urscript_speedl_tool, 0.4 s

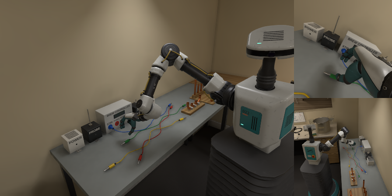R -142 576 873, -37 93 1, -70 -29 66, 47, tips 15 16 124, 24 78 125, 6 78 125, -10 40 66, -21 39 60. Base. Camera 661, -2 40 92, 100 4 0

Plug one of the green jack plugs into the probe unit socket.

speedl(in_tool([0.002, -0.003, -0.002, -0.01, 0.00, 0.00]), a=5)
rq_move(129)
set_thumb([0.000, 0.000, 0.000])
set_index([0.000, 0.000, 0.000])
set_middle([0.000, 0.000, 0.000])
set_ring([0.000, 0.000, 0.000])
set_little([0.000, 0.000, 0.000])
set_base([-0.024, 0.099, -0.154])
